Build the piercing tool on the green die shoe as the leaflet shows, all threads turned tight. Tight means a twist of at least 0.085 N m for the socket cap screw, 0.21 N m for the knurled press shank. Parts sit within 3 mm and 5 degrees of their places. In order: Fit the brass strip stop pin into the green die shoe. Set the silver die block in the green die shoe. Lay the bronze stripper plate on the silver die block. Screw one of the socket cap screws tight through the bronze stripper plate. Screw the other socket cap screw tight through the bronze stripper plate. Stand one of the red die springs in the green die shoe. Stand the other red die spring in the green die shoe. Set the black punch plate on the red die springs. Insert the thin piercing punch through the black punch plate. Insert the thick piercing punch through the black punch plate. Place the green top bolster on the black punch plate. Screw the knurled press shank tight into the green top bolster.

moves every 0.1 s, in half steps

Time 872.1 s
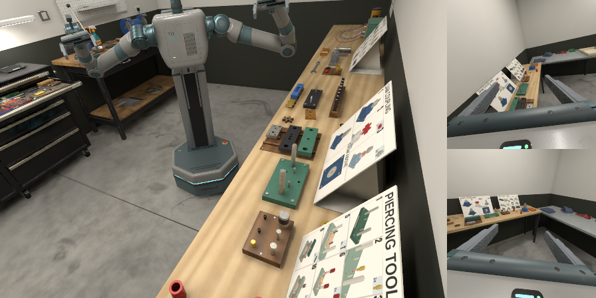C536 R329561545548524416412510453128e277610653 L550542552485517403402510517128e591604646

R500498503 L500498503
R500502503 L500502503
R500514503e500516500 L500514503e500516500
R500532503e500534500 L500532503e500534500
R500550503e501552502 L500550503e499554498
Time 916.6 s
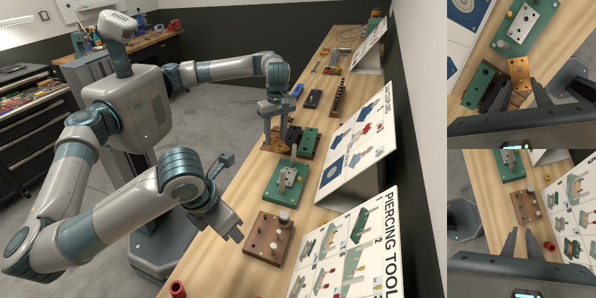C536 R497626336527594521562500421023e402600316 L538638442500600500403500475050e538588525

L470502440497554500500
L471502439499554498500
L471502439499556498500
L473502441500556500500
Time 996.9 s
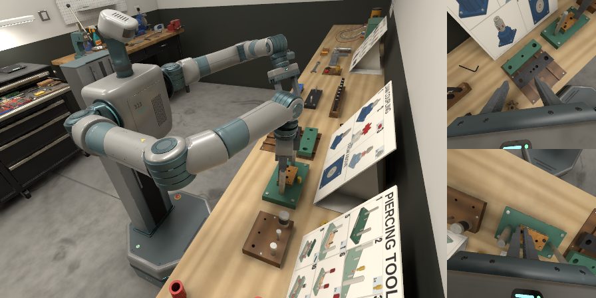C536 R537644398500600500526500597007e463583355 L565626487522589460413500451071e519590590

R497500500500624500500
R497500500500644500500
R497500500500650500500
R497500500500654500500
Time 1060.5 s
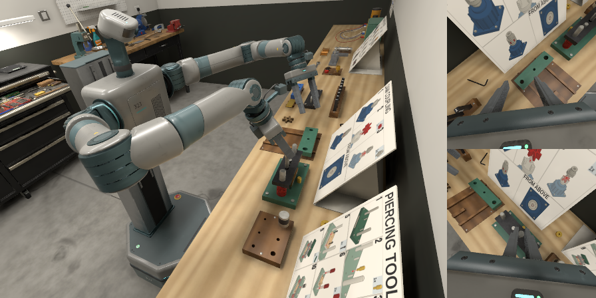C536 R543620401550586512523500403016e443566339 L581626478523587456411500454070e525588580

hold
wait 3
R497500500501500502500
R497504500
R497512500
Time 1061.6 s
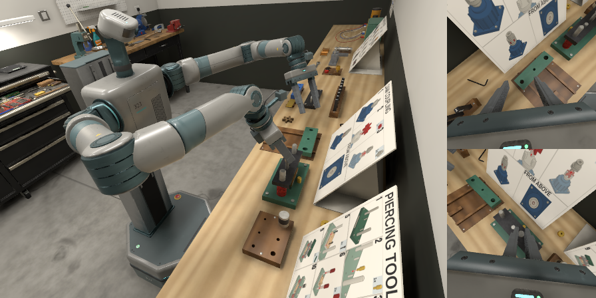C536 R543626401550586512523500403016e444568339 L581626478523587456411500454070e525589580

R497548500
R497536500
R497522500
hold
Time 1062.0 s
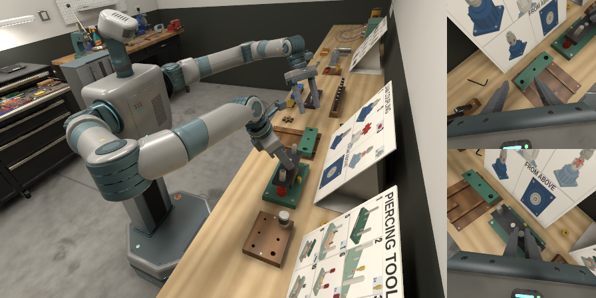C536 R543632401550586512523500403016e444571339 L581626478523587456411500454070e525589580

hold
R497500500
hold
hold
R496500498500500500510
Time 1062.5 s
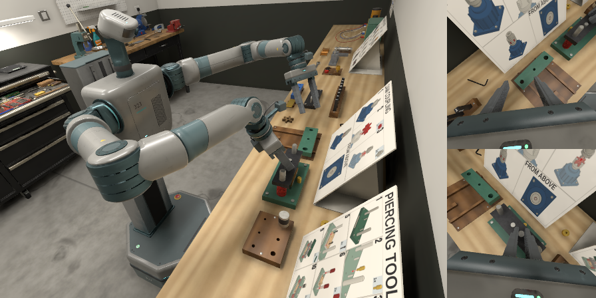C536 R543633401550586512523500403016e444572339 L581626478523587456411500454070e525589580

R496500498500500500509
hold
R497498500
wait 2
R497466500 L494502492506510501500
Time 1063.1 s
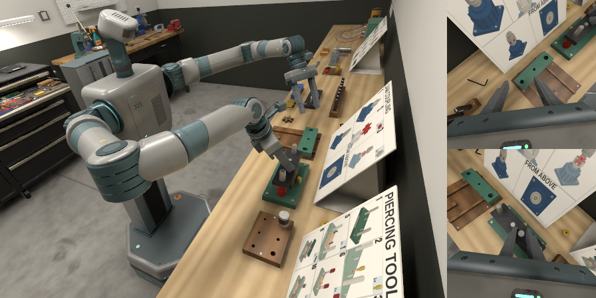C536 R543633401550586512523500403025e444572339 L581626478523587456411500454070e525589580

R498434497 L491508482513520500500
R491404484500496500500 L488514471520532500500
R480400467498494501505 L487518467524540499500
R463426435498488504500 L487520462527546499500
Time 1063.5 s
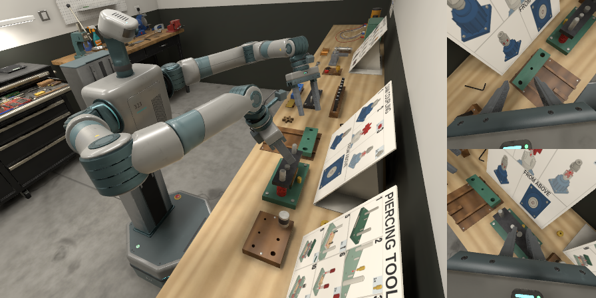C536 R543622400550586512524500403030e442567338 L580628475517590460406503466070e528588574

R448460404498482507504e433496455 L487520462528548501500
R436492383496478508500 L485520461528548501500
R432510371496476508500 L487520462528548501500
R428516369494476509500 L485520464527548499500e527480409
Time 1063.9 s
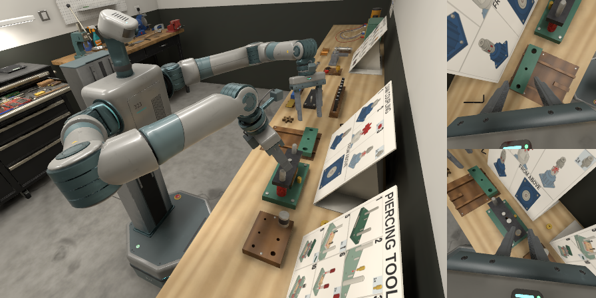C536 R535618384545588515533499406034e431567331 L579632470508595471401506491070e533586562

R428518369496476511500 L486520465529548498500e522480410
R427518367496476511500 L487520467529548498500e522484406
R427518367496476511500 L489520466530548500500e520490400
R429520366494476509500 L490522467528548501500e516492402
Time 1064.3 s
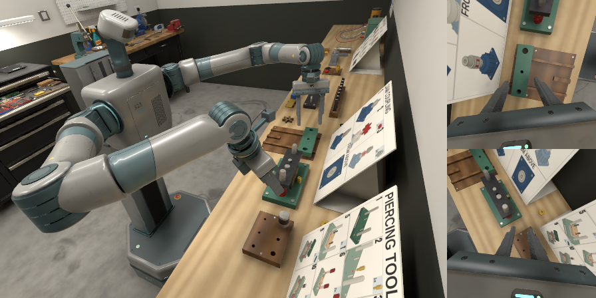C536 R524621364539590519545499411034e419572323 L577635464503599484402505517070e536584549

R430520367494476509506 L490526467528546501500
R428520369494476509500 L492542473523538500500
R431518372494476509508 L494552479517530500500
R436516383494478509500 L496548488512518499500
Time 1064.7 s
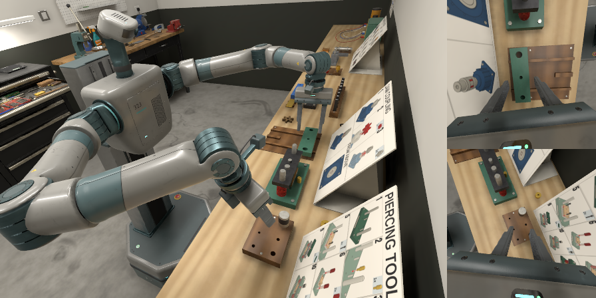C536 R514624344532593521556499417044e409576319 L576640460500600497408501538070e538584537

R446512403496482508500
R463508435496488505500
hold
hold
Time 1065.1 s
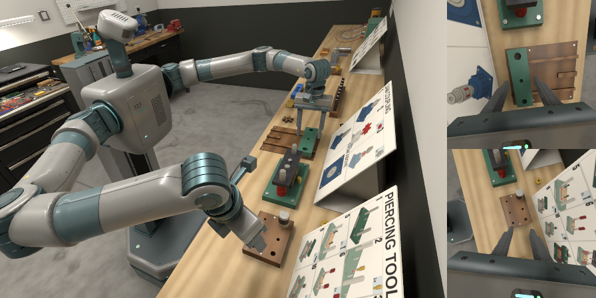C536 R507626331527594522562500422044e405578318 L576644459500600500409500542070e538585535

R495498496
hold
hold
hold
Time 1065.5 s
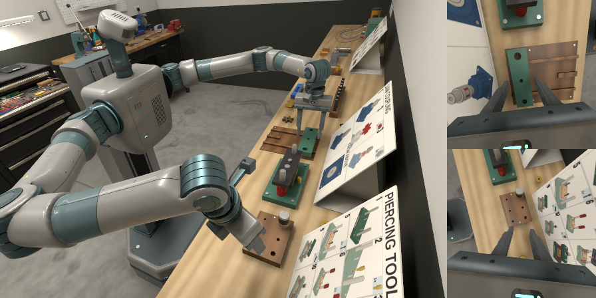C536 R507626331527594521563500422044e405578318 L576645459500600500409500542070e538585535

hold
R501498504 L498498504
R502498506
hold
L500498503
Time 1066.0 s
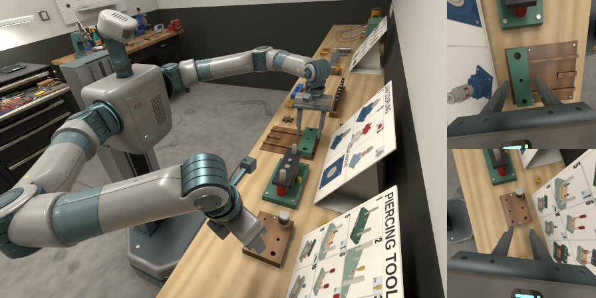C536 R507626331527594521563500422044e405578318 L576645459500600500409500542070e538585535

hold
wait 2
L500516503500502500500
L501534502500502500496
L501548502
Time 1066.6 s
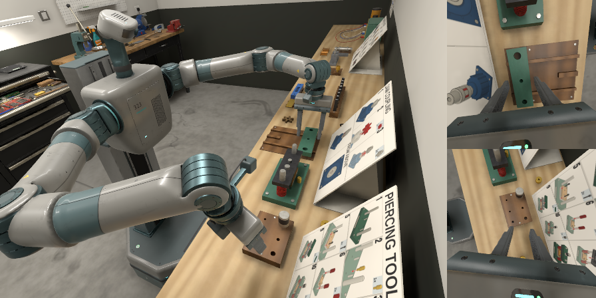C536 R507626331527594521563500422044e405578318 L576646459500600500410500543066e538586535

L501548502
L498534501
hold
R497496502 L497506502
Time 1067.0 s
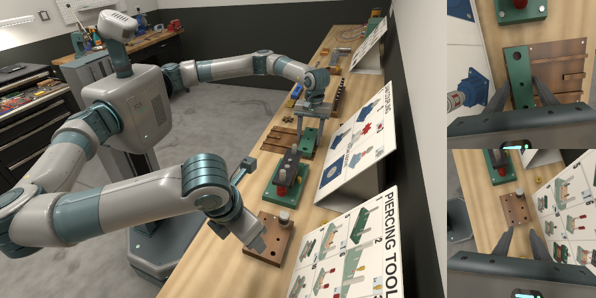C536 R507627331527594521563500422044e405578318 L576652459500600500410500543066e538589535

L498502501500500500460
L498500501500500500460
L498498501500500500460
L498498501500500500490
L498498501500500500490
L498498501500500500490
hold
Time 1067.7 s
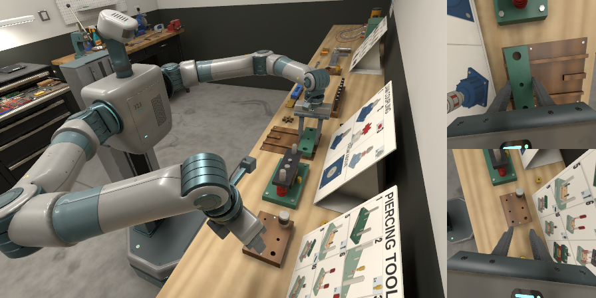C536 R507626331527594521563500422044e405578318 L576653459500600500410500543054e538589536

hold
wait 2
L498470501
L498438501
L498398501
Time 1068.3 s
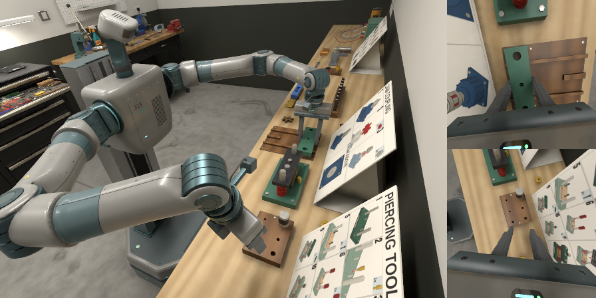C536 R508627331527594521563500422044e405578318 L576652459500600500410499543054e538589535

L495362496
L480346477
L467354453
L449374423
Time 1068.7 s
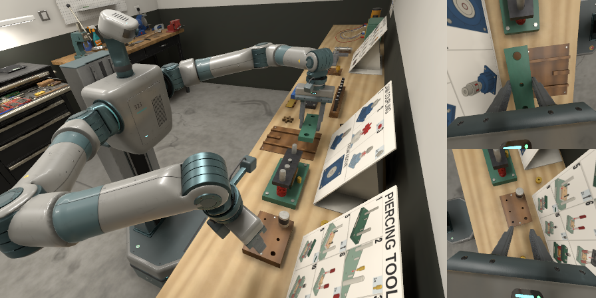C536 R507626331527594521563500422044e405578318 L575632457500600500410500543054e537579532

L438398401500502500500
L428416389
L424428382
L420442380499502498500
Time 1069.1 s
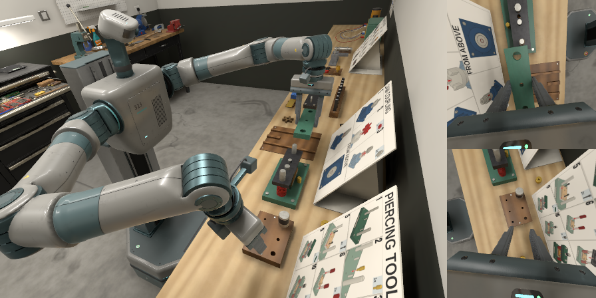C536 R507626331527594521563500422044e405578318 L566620441499600500410499543054e536572518

L418454379
L419468376499504498500
L419482376
L419492376
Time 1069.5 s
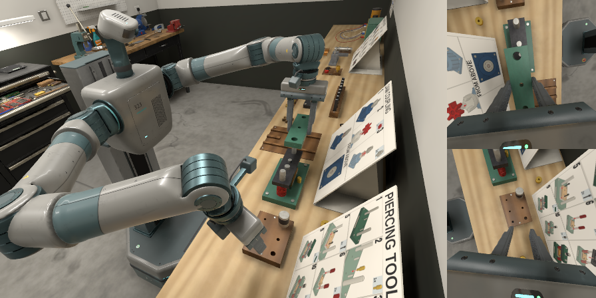C536 R507626331527594521563500422044e405578318 L554615422500600500410500544054e532568502

L423504385
L439524413
L459542446
L479538476
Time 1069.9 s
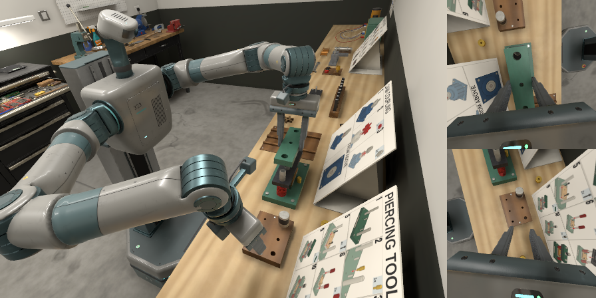C536 R507627331527594521563500422044e405578318 L544619406500600500411500545054e528569489

hold
hold
hold
hold
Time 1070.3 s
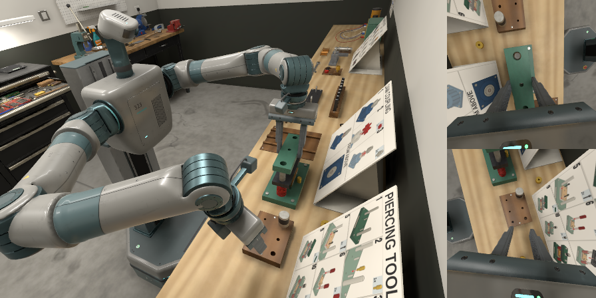C536 R507626331527594521563500422044e405578318 L543623405500600500411500545054e528572488

hold
L501496504500502500500
L502502506
L502508506
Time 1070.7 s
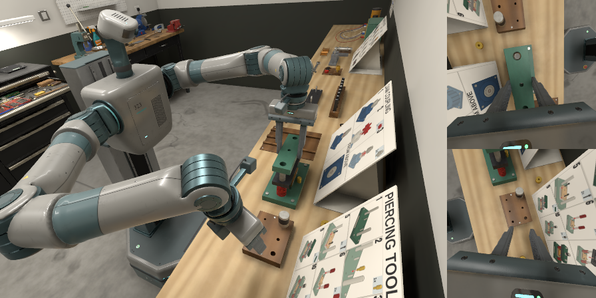C536 R507626331527594521563500422044e405578318 L543624405500600500411500546054e528572488

L499510506
L498516504
L498522504
L498530504
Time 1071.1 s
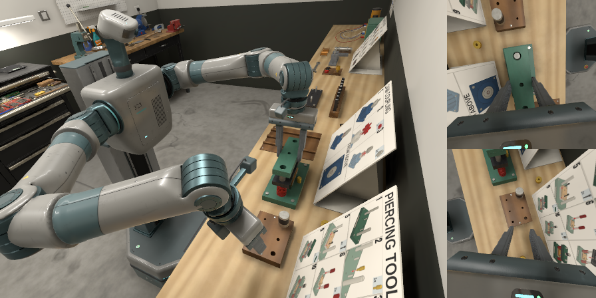C536 R507626331527594521563500422044e405578318 L544627405500600500411500546054e529574488

L498532504
L498528504e502518496
L498520504e501514494
L498508504e499508496
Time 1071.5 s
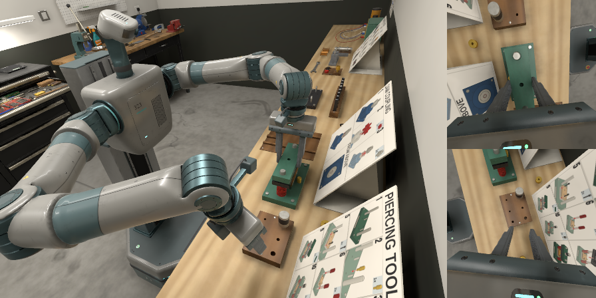C536 R507627331527594521563500422044e405578318 L544634405500600500411500546054e530577489

Le498504494
L498494504
hold
hold
L498502504500500500510
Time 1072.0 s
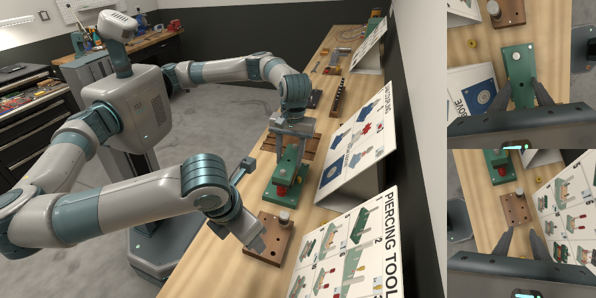C536 R507626331527594521563500422044e405578318 L544634405500600500411500546054e530578489

L498502504500500500509
hold
hold
hold
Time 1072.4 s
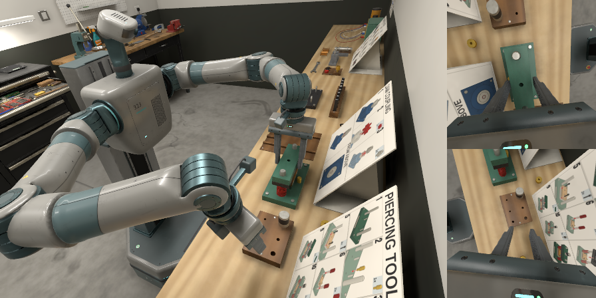C536 R507626331527594521563500422044e405578318 L544635405500600500411500546063e530578489

hold
hold
hold
R506496511497488500500e522494506 L500466503
R513496520494478502500e536492511 L499438506500498500500
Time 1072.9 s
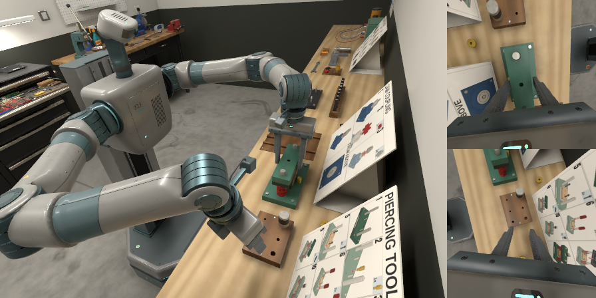C536 R508627331526594521564499423044e405578318 L544633405500600500411500546063e530578489

R521496532490466503500e553486517 L502416519496490498500
R527496539488458504500 L505420539495478496505
R530498543485452504500 L507444562491466494500
R534496545484450505500 L511470577489458496510
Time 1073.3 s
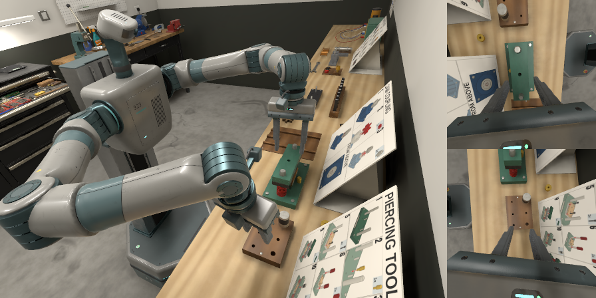C536 R512626337520596521579496439044e413576320 L544622410502600497407503535073e530572493

R533496543484450505500 L512490586486452495500
R533496543484450505500 L514498588486450495504e526500611
R531496541485448504500 L512502589486450495500
R531498541485448504500 L512502589486450495500
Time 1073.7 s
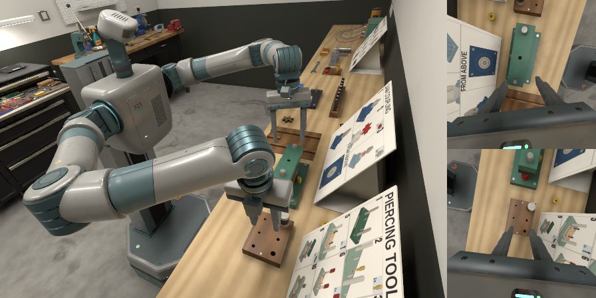C536 R517626343513598517593495463044e423574325 L547622423507599491401508510077e535571510

R531498541485448504500 L512504589486450495500
R534498542485450504500 L513504590486450495500
R534496542484450505500 L513504590486450495500
R534496542484450505500 L513504590486450495500
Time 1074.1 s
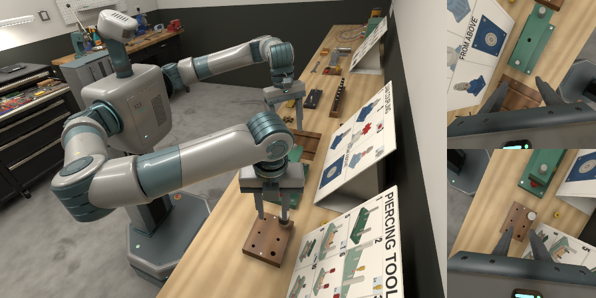C536 R522626349507599512599495489044e432573330 L549623436512598486402510483077e536572527

R534496542484450505500 L512504589486450495500
R533496540485450504500 L513504590486450495500
R533500540485450504500 L513504590486450495500
R532506539485450504500 L513504590488450494500
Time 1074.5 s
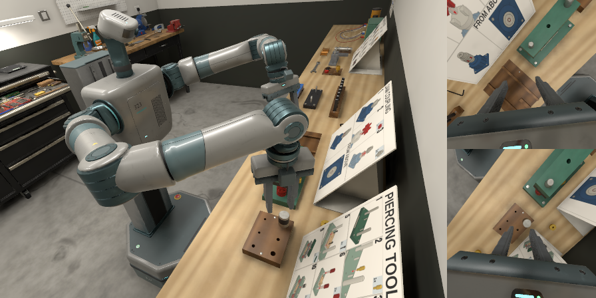C536 R527626354502600505599497515044e441571337 L551624450519597483410510457077e536574543

R527524532487458502500 L513502590488450494500
R521540524490468503500 L513502590488450494500
R511538514494480502500 L515502589486450495500
L514502588486450495503e477510585
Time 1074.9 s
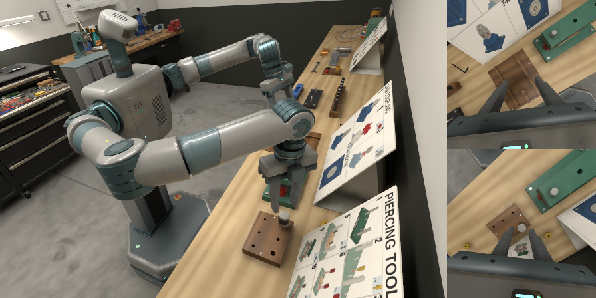C536 R531631358500600500595500532044e447573341 L554625463527595483425509435077e533576557

R501510504 L513504590486450495500e474510582
L513502590488450494504e473510581
L512502592488450494500e472516576
L513502590487450492504e470516576
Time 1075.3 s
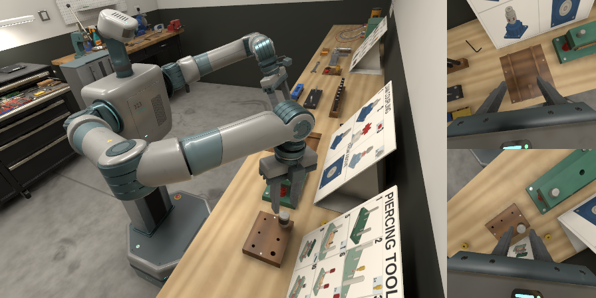C536 R531632359500600500594500533044e448573341 L556625477534593484445506417088e529577570

L513504590487450492500e467514573
Re504496505 L512504589488452494500
L511502577489458496500
L507502562492466496500
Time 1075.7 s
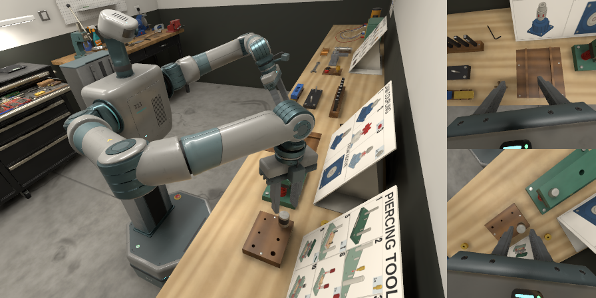C536 R531632359500600500594500533044e448573341 L558626490540591487466501406088e524579581

L504500542495478496500
L501500522497488500503
hold
L497498502500498500500
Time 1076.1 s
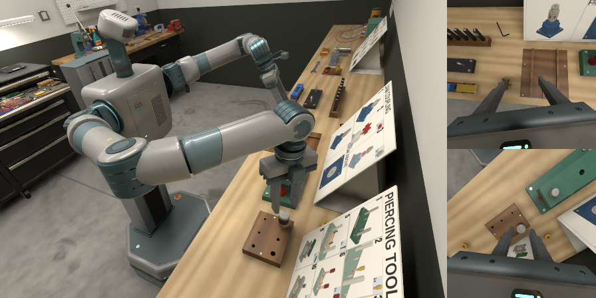C536 R531632359500600500594500533044e448573341 L559626494542590488473499404091e521580585

hold
hold
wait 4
R495500496 L498496497
L496496495
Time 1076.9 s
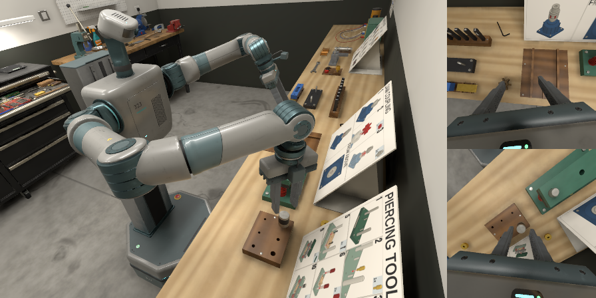C536 R531632359500600500594500533044e448572341 L559626494542590488474500404091e521580585

hold
hold
hold
hold
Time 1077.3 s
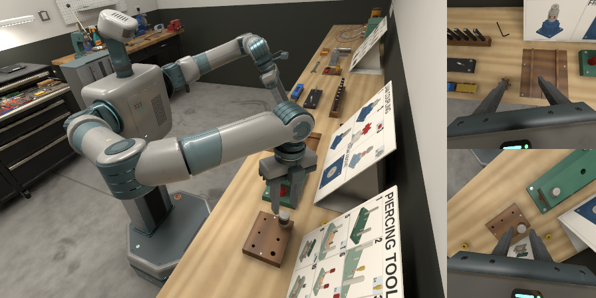C536 R531632358500600500594500533044e447573341 L558626493542590488474500404091e522580584

R499518498
R500538497502500499497
R500554497
R500556497502500499497
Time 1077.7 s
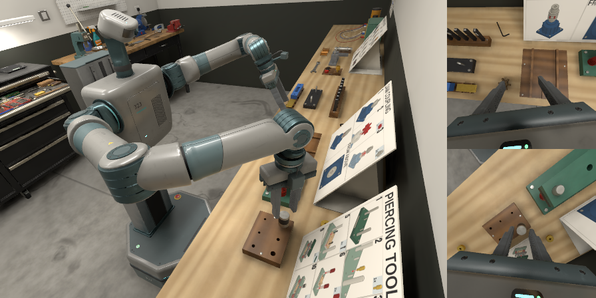C536 R531638358500600500594500533040e448575341 L558626493542590488474500404091e522580584

R499552498
R497548500
R497534500499500498500
hold
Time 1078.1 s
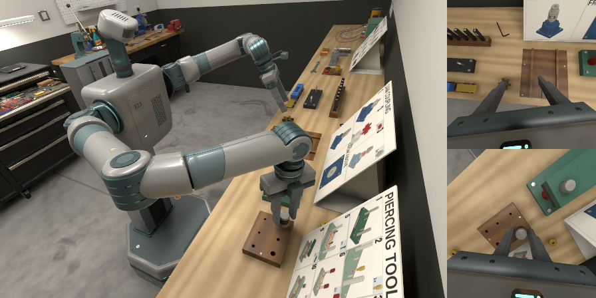C536 R531645358500600500594500533040e448579340 L558626493542590488474500404091e522580584

hold
R497502500500500500460
hold
hold
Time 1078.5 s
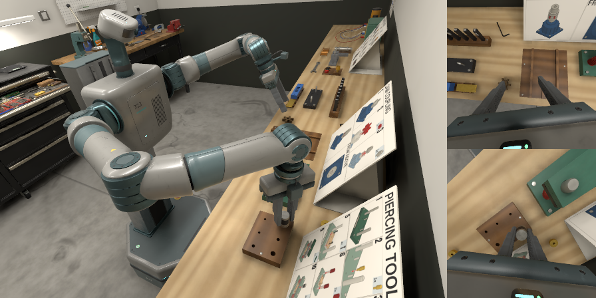C536 R531645358500600500594500533029e447580339 L558626493542590488474500404091e522580584

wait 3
R497478500
R497456500
R497430500
R497416502
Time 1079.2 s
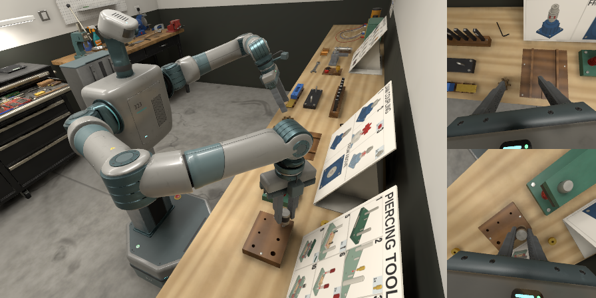C536 R531641358500600500594500533029e447578340 L559626493542590488474500404091e522580584

R498400511500492500500
R502392523500484500500
R509400541500470500500
R512414556500460500500
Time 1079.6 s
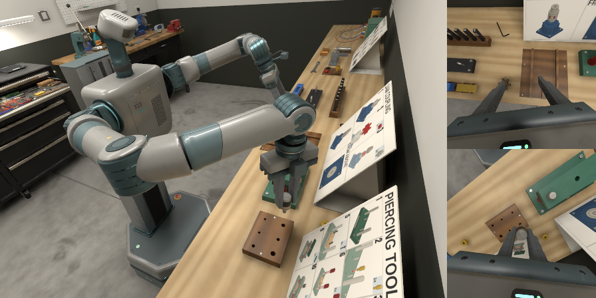C536 R532627360500600500592500539029e449570343 L558626493542590488474500404091e522580584

R515432566500452500500
R516442571500448500500
R516450571500448500500
R516454571499448498500 L497498500
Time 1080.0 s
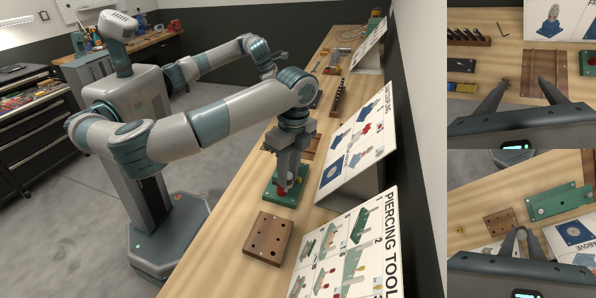C536 R535617370500600500579500561029e453566349 L559626493542590488474500404091e522580584

R514460572499448498500
R514466572500448500500
R516472574500448500500
R517478572502448499500e533488547
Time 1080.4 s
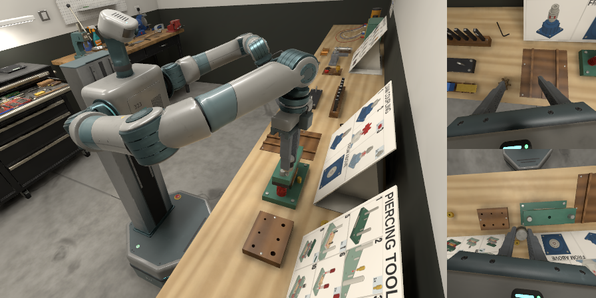C536 R537612381500600500560500580029e458563355 L558626493542590488474500404091e522580584

R516484574502446499500
R516490571502446499500
R516494571500446500500
R516500571500448500500
